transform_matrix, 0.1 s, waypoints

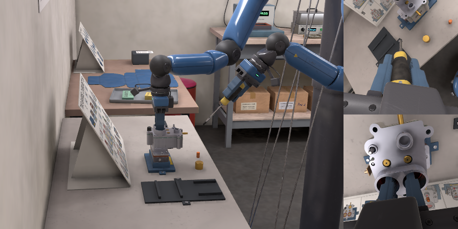R 573 -105 135, 0 0 -100, 33 94 0, 19. L 400 71 282, 58 -27 -77, -81 -28 -52, 29. Base. Camera 1352 1521 746, -43 -85 -30, -89 45 2
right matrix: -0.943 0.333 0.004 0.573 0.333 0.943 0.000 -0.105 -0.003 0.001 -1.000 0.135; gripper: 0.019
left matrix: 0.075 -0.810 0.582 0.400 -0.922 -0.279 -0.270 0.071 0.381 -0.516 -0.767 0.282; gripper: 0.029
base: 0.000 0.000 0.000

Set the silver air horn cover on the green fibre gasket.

right matrix: -0.943 0.334 -0.005 0.572 0.334 0.943 0.006 -0.104 0.007 0.004 -1.000 0.134; gripper: 0.029
left matrix: 0.075 -0.810 0.582 0.400 -0.921 -0.279 -0.270 0.071 0.381 -0.516 -0.767 0.282; gripper: 0.000
